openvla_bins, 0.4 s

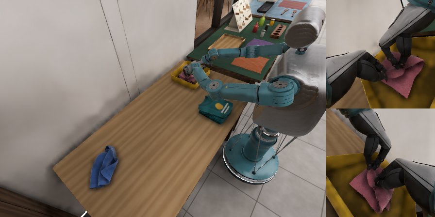R 249 -297 1393, -15 72 68, -93 -33 14, 0, tips 14 42 125, 22 48 125, 4 55 126. L 202 -278 1368, 13 45 89, 52 73 -44, 0, tips 16 -37 126, 23 -52 126, 4 -50 126. Base. Camera 1719, -7 -66 -75

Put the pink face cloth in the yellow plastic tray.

126 125 126 129 127 129 0 128 128 128 128 128 128 128 128 128 127 126 127 129 127 129 0 128 128 128 128 128 128 128 128 128 128 128 128
